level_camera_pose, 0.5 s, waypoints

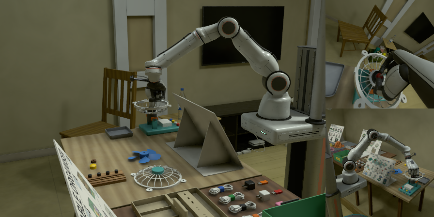R -68 497 1859, -1 100 5, 4 -5 100, 8, tips 24 45 154, 25 84 157, 9 63 92, -14 60 82, -31 58 74. Base. Camera 631, 0 26 97, 100 1 0
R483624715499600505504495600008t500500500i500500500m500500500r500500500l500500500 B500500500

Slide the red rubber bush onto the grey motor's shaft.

R483624715499600505504495600013t501496500i500503499m500499500l501499501
